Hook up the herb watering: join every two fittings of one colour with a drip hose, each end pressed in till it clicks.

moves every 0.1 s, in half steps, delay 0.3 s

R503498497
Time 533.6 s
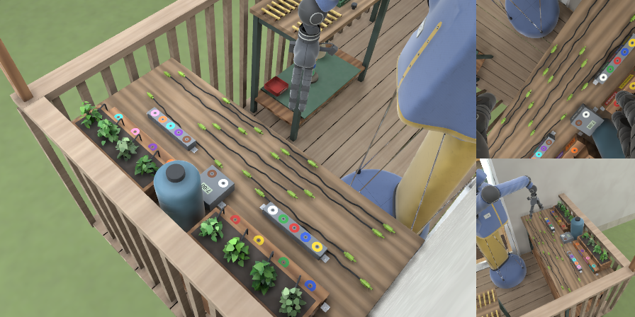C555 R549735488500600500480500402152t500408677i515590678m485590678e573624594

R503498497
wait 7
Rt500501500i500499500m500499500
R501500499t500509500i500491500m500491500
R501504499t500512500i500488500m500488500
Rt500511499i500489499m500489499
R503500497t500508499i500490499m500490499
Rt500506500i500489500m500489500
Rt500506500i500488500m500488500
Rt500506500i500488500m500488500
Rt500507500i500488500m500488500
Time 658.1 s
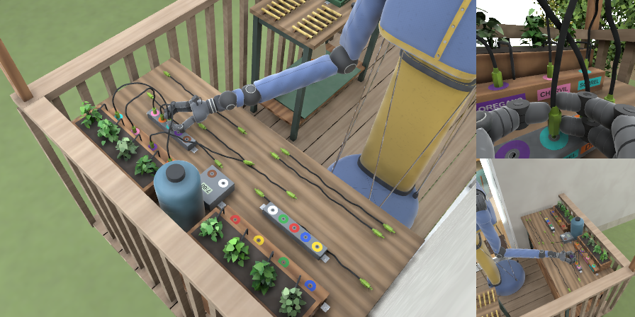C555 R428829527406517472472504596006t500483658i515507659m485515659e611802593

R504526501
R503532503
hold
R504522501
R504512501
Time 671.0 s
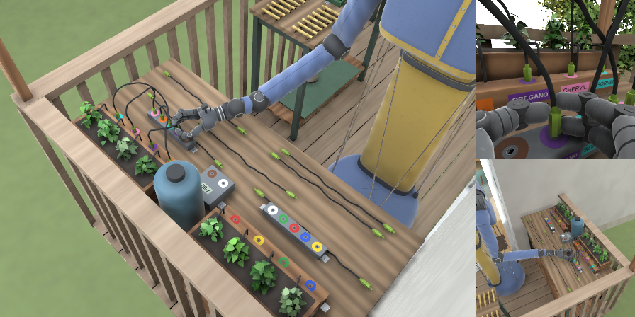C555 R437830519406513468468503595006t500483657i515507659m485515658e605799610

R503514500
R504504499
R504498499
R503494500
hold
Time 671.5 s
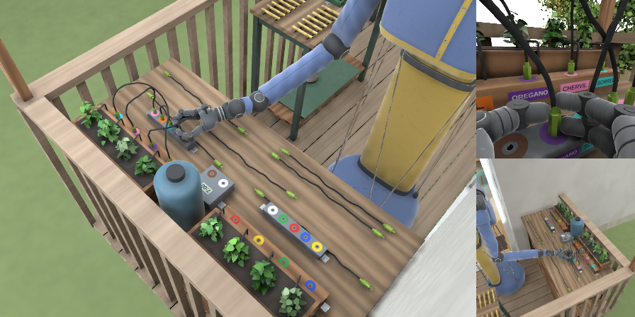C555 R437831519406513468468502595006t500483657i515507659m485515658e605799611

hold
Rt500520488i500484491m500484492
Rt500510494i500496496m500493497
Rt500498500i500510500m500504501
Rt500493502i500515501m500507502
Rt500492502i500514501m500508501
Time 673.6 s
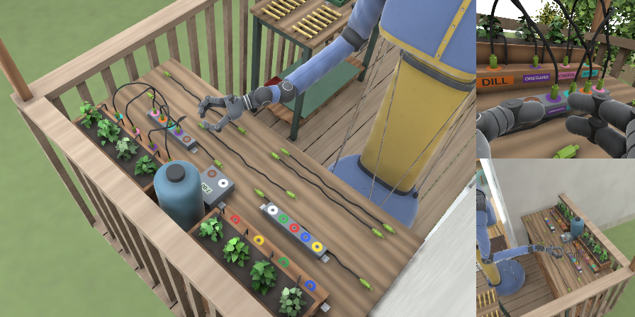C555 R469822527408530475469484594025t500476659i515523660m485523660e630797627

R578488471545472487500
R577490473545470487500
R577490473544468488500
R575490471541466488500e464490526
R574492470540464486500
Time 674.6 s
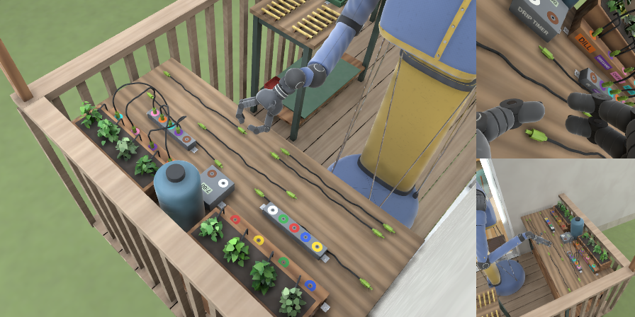C555 R511819515435570472424441528025t500476659i515523660m485523660e619791640

R575490469533454488500
R577488467530454488500
R574488467528454486500
R574492467529456483500
R571502467530460479500
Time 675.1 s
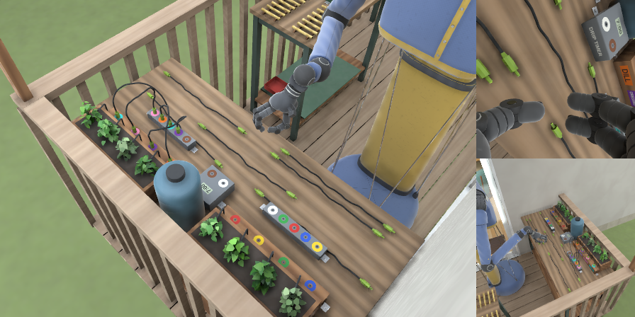C555 R530818508454585473417448479025t500476659i515523660m485523660e612791640

R561514471533462474500
R546532475532468472500
R529552481526478475500
R514556489519486482500
R507540493510494490500
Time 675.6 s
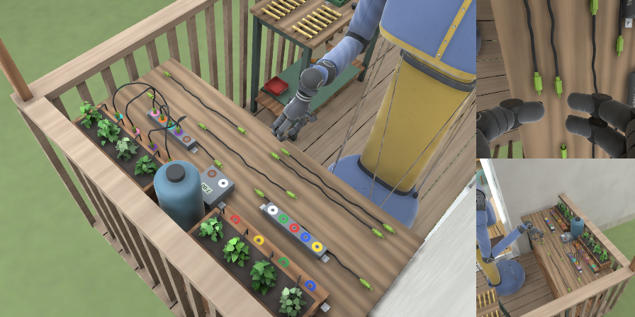C555 R548820500480597484427474437025t500476659i515523660m485523660e630801610

R504522499
R503506500
R503498500500500500500
hold
hold
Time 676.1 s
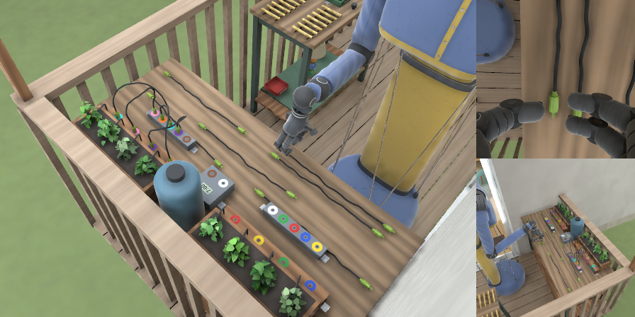C555 R551832498491599494431490429025t500476659i515523660m485523660e631802603

R500512500500498500500
R497526500
R496536501503498500500
R496538501
R497532500
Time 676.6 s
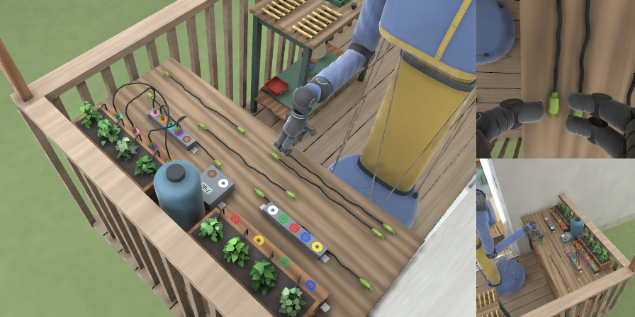C555 R551834498492600494431490428025t500476659i515523660m485523660e632802603

R499520499
R500516500
R503514500
R503510500
R500512500
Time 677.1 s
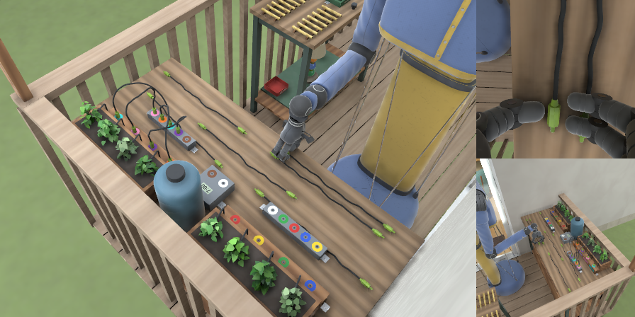C555 R550842498492600496432491428025t500476659i515523660m485523660e632802603

Rm500502502
Rm500502503
Rm500503504
Rm500503505
Rt500504500i500496500m500500504
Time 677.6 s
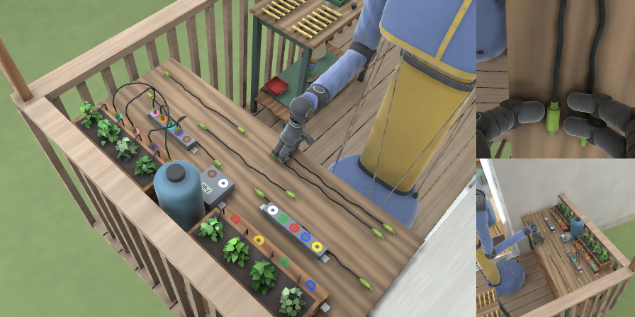C555 R549844498490599495432489428024t500476659i515523660m485521657e632802605

Rt500505500i500495500m500498502
Rt500505500i500495500m500498502
Rt500504500i500495500m500498502
Rt500503500i500495500m500498502
Rt500503500i500495500
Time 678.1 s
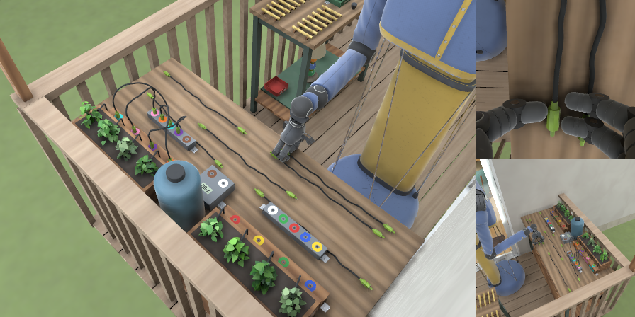C555 R549844498490599494432489428016t500480659i515519660m485517658e632802605

Rt500499499i500495500m500503502
Ri500495500
Rt500498500i500495500
Ri500495500m500503503
Ri500495500m500503503
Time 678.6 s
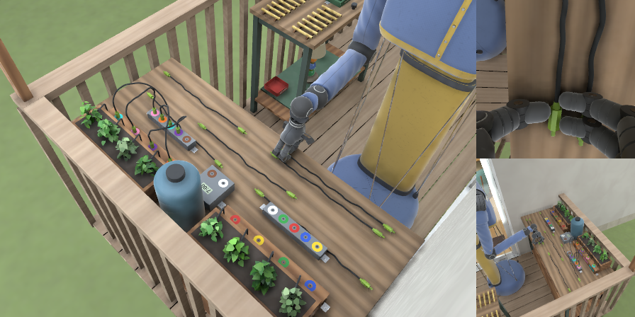C555 R549844498490599494432489428010t500482659i515512660m485516658e632802605

Rt500501500i500499500m500504503
Rt500510495i500494496m500497500
Rt500519489i500487491m500489496
R503506500t500524485i500482488m500484493
R503496500i500481487
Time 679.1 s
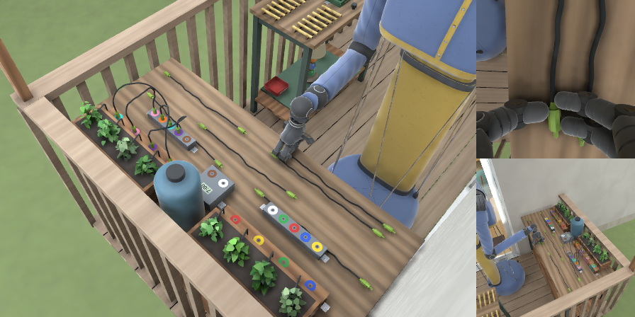C555 R549844498490599494432489428008t500482658i515508660m485517657e632802605

R503480497i500480487m500484493
R501454496499504499500t500522485
R504430496496510501500t500519487i500481489m500485493
R506416492489526505500t500517490i500483491m500488495
R504410485482540507500t500519488i500482489m500486493
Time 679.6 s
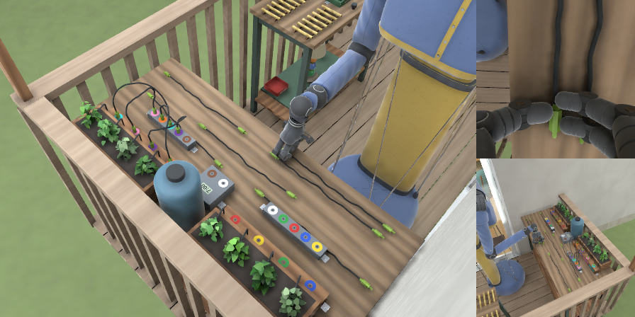C555 R549839498491599494431490429004t500485658i515509661m485516658e631802604

R503426477476548507500t500521486i500479487m500484491
R505448465474550505500t500523484i500477485m500482490
R505466453472548505500
R502474445467544507500i500478486m500483490
R504480441465542507500
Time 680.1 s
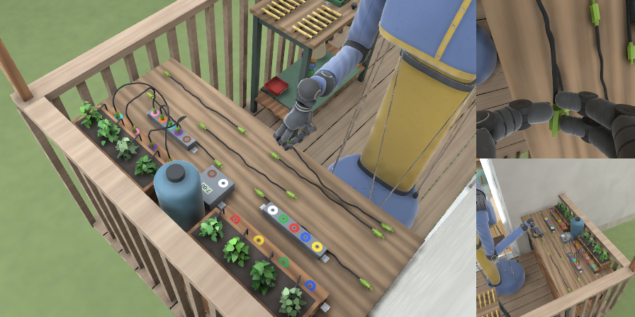C555 R550820492481597483411476460004t500485659i515509661m485515659e624801609

R505482436460542505500t500524483i500477485m500481489
R507486435459540504500
R507486435456538501500
R509484435455534499500
R521484435453532498500
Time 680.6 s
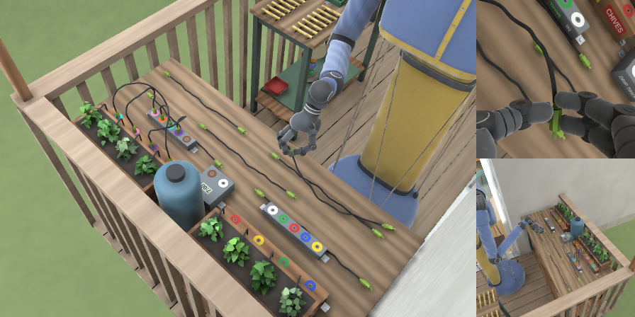C555 R550816476466587464406467508004t500486659i515508662m485515660e606797618

R528484437453532495500
R536484440452530494500
R545482440449526496500e623508495
R556482437445520501500e599498510
R569480433445508509500
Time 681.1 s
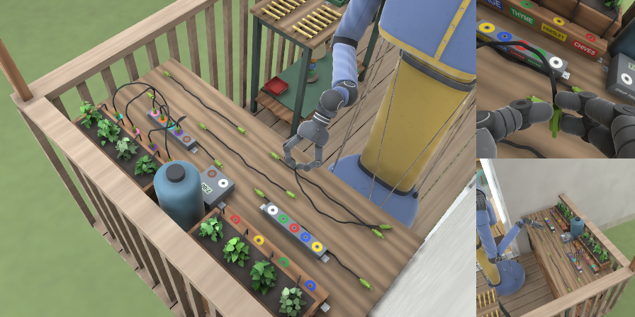C555 R552812460456571445412480544004t500486659i515508662m485515660e615799614

R583478428447498520500
R586476422449492528500
R582480415450490529500e509502494
R557492403456488526500
R528502392464486521500
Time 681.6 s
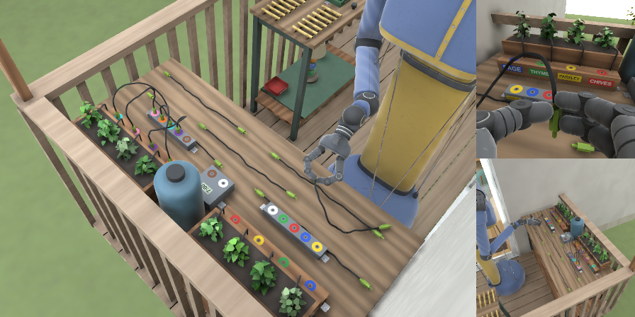C555 R571805439447532421417500556004t500485659i515508662m485515660e641799614

R496512387479486512500
R475520385491486506500
R462522386499486501500e426508407
R459522386500486500500e424504404
R458522388503488500500e429498401
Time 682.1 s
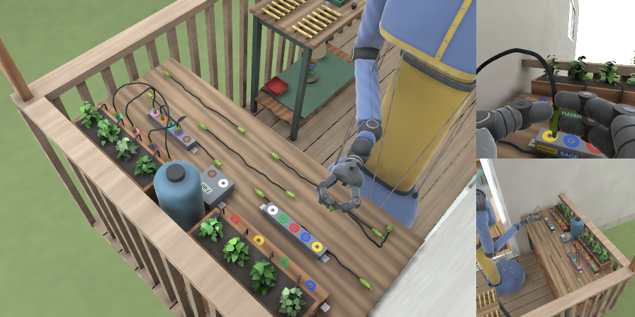C555 R576806411453502412412502547004t500485659i515508662m485515660e632803596

R459524389503488500500
R461522388503490500500
R462522389501492501500
R465518398503492500500
R470516415503494500500e457480413
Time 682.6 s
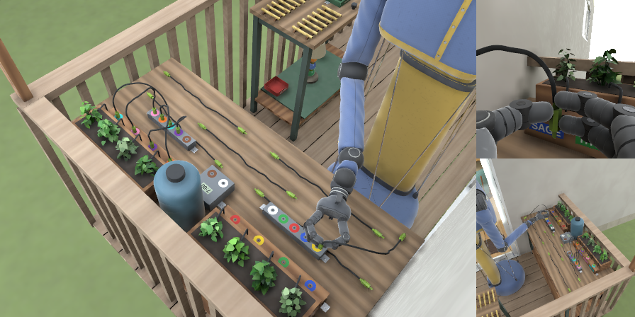C555 R566812384462502408408502538004t500485659i515508662m485515660e618803575

R478510440
R488506464
R495500483
Rt500522485i500479487m500483491
Rt500519488i500482489m500486493
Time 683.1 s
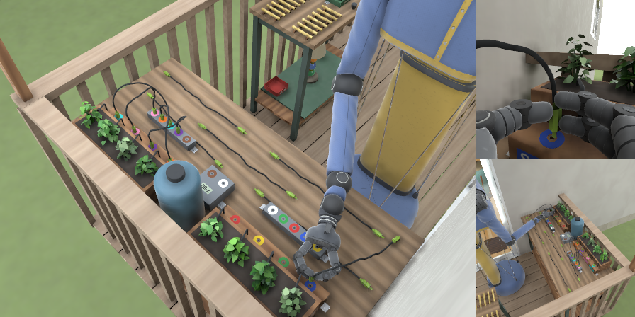C555 R557817361466502406406502534004t500485659i515508662m485515660e608798550

Rt500518488
hold
hold
hold
hold
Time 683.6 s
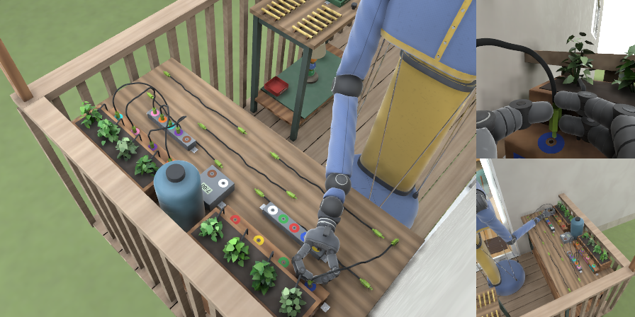C555 R557817360466503406406502534004t500485660i515508662m485515660e608798549

hold
hold
R507500502496500501500
R508504503490500504500
R510506504487500504500
R508504506487500504500
